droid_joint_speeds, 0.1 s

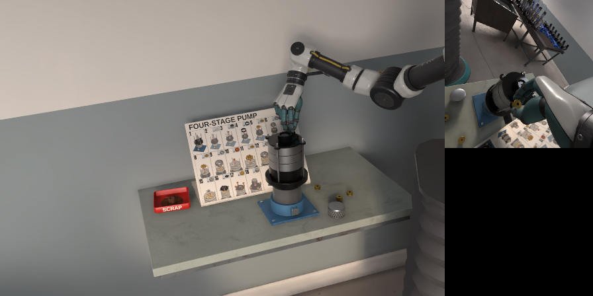R joints 40 39 67 70 -105 -76, 494 -434 283, 0 0 -100, 30 95 0, 13, tips 15 34 124, 24 62 125, 6 61 125, -10 43 56, -22 42 51. Torso joints 446. Base. Camera 247 947 880, 31 -85 -43, -95 -30 -9

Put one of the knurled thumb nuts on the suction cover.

[-0.01, -0.01, -0.01, 0.00, 0.01, -0.01, 1.00, 0.000, 0.000, 0.000, 0.000, 0.000, 0.000, 0.000, 0.000, 0.000, 0.000, 0.000, 0.000, 0.000, 0.000, 0.000, 0.000, 0.000, 0.000, 0.00]
